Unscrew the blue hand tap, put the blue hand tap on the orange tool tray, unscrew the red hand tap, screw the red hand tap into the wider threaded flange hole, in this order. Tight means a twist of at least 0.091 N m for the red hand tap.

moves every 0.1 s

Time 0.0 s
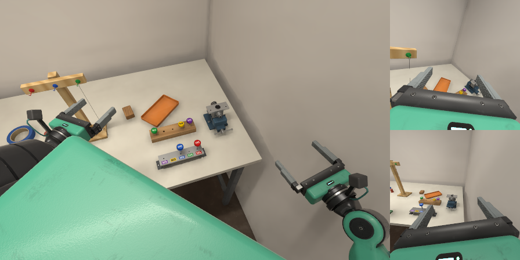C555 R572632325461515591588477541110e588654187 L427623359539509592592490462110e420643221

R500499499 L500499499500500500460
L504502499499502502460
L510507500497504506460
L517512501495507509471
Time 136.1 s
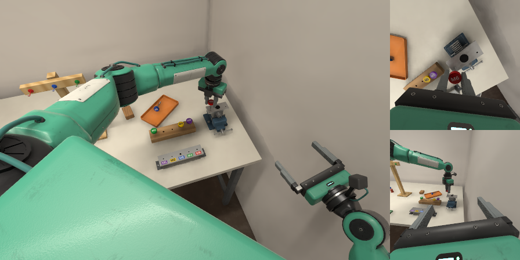C555 R571632324461515591588477541110e587653185 L519681411500600499587500451029e447602357

hold
L499497500501476500510e503499501
L499497500500453500500
L499497500500445500500
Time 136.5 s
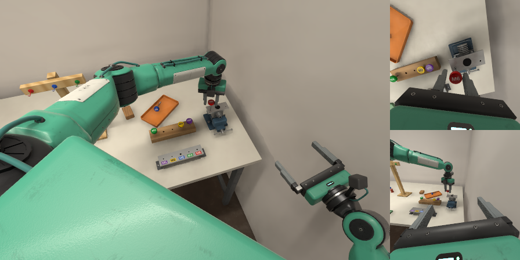C555 R571632324461515591588477541110e588653185 L519681412500600499600500494039e447602357

L500499499500445500500
L501499498500445500500
L501499498500445500500
L500499498500445500500e504504499
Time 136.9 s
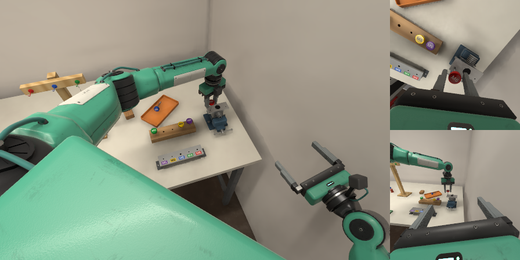C555 R571632324461515591588477541110e587653185 L519681411500600500571500570039e447605355

L499499499500446501500
L499498500500446500500
L500499498500445500500
L500499498500445500500
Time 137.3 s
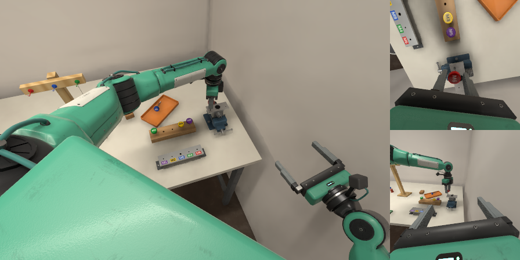C555 R571632324461515591588477541110e588653185 L519680412500600500507500600039e447608354

L500500498500445500500
L500499499499445500500
L500499499499445500500e506505497
L499499499500445500500
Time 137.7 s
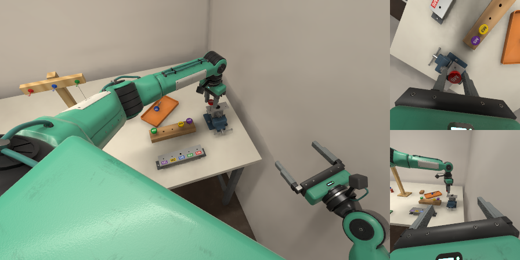C555 R571632324461515591588477541110e587653185 L519680412500600500424500565039e449611352

L499499499500446500500
L500499498500445500500
L500499498500445501500
L500499499500444501500e507505496
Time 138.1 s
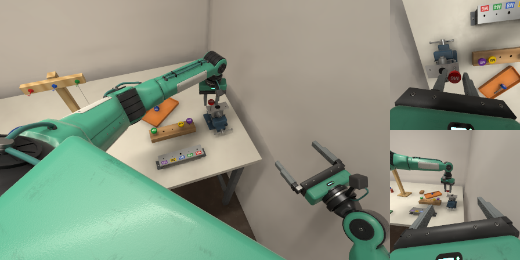C555 R571632324461515591588477541110e588653185 L519680411500600500401500486039e450615350

L500500499500445500500
L499499499500446500500
L499499498500446500500
L500499498500445500500
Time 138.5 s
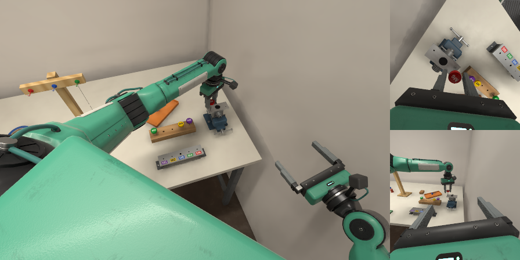C555 R571632324461515591588477541110e588653185 L519681411500600499443500418039e452618347

L500499499500446500500
L500499499500445501500e509506495
L500500498500446501500
L499499499500445501500
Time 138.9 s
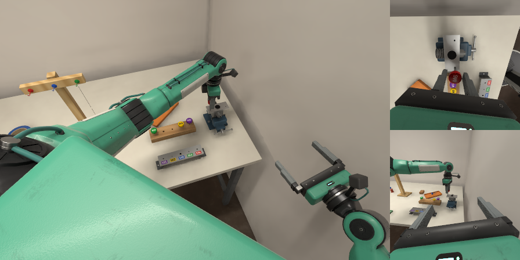C555 R571632324461515591588477541110e587653186 L519680412500600499512499401039e455622344

L500499499500449500496
L500499499501469500500
L500499498501494500488
L499498499500522500500e497493506
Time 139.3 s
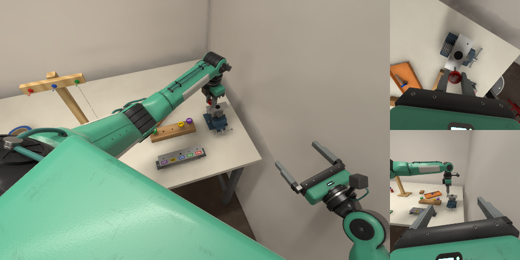C555 R571632324461515591588477541110e587653186 L519680412500600500552500415029e457624342

L499498499500544500500
L499498499500554500500
L499498499500555500500
L499498499501555500500e495488509
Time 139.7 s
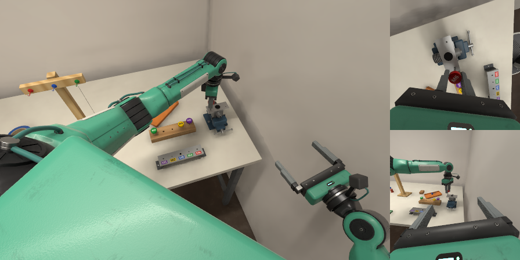C555 R571632324461515591588477541110e587653185 L519681411500600500485499401029e454621345

L499498499500555500500
L499498499500555500500
L499498499500555499500
L499498499500555500500
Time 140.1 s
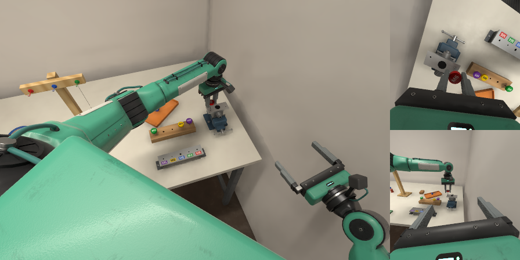C555 R571632324461515591588477541110e587653185 L519681411500600500417500445029e451617348

L499498499501555500500e497489508
L499498499500555500500
L499498499500555500500
L499498499500554500500
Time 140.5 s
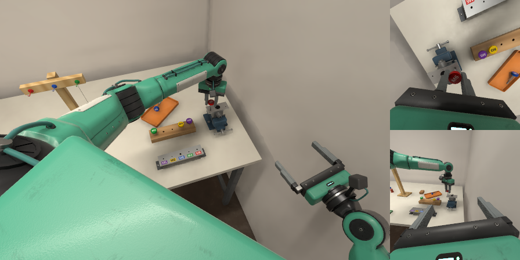C555 R571632324461515591588477541110e587653185 L519681411500600500406500534029e449613350

L499498499500554500500
L499497499500555500500
L499497499500554500500e499490506
L499497499500554499500
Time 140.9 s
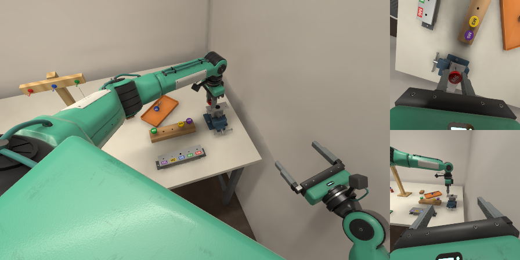C555 R571632324461515591588477541110e587653185 L519681411500600500453500588029e448610352

L499497500500554499500
L498497500501555500500
L498497500501554500500
L499497500501555500500e502490505
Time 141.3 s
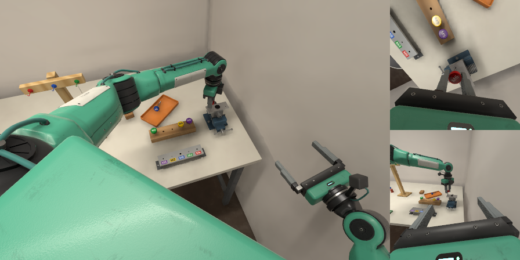C555 R571632324461515591588477541110e587654185 L519681411500600499543501590029e447607354

L499497500501555500500
L499497500501554500500
L499497500501555500500
L499497500501554500500
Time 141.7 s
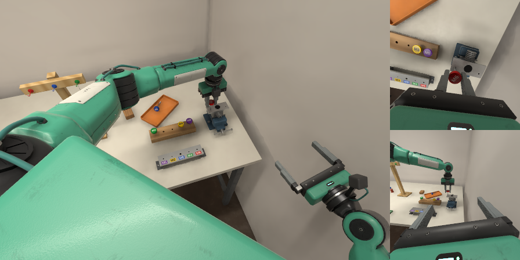C555 R571632324461515591588477541110e587653185 L519681411500600499596501529029e447604356

L499497500501555500500
L499497501500554499500e502492504
L499497501500551499500
L499497501501532500500
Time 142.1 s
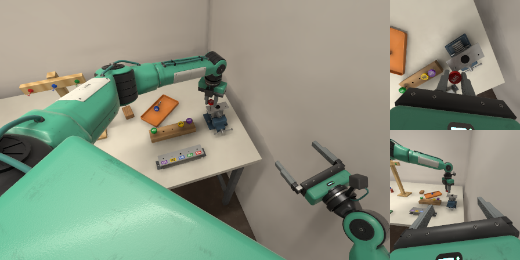C555 R571632324461515591588477541110e587653186 L519681411500600499592500460029e447601357

L499497501501511500500
hold
hold
L499497500501476500510
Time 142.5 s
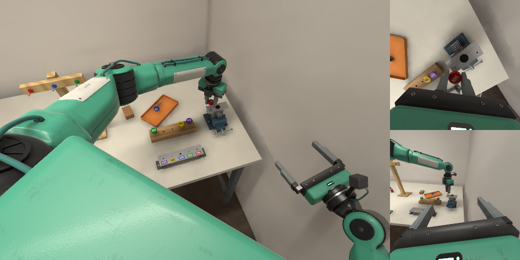C555 R571632324461515591588477541110e587653186 L519681411500600499589500455029e447601357

L499497500501453500500
L500498499500445500500
L501499499500445500500e505504498
L500499499500445500500
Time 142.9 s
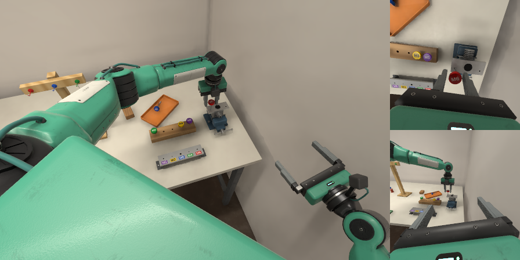C555 R571632324461515591588477541110e588653185 L519681412500600500594500535039e447603356

L500499499500446500500
L500499498500445500500
L500499498500446500500
L499499498500445500500
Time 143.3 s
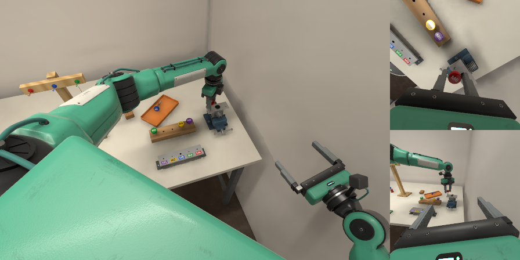C555 R571632324461515591588477541110e588653185 L519681411500600500546500589039e447606354

L499499499500446500500e505504498
L500499499499445500500
L500499499500445500500
L500499498500445500500
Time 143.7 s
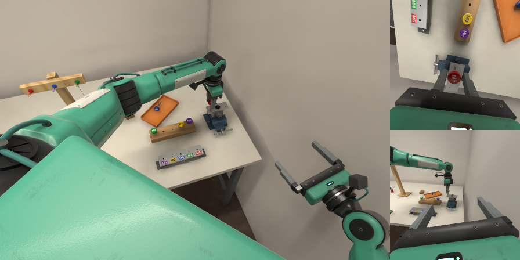C555 R571632324461515591588477541110e587653185 L519681412500600500456500590039e448609353

L500499498500445500500
L500499499500445500500
L499499499500445500500e506505498
L499499498499445500500
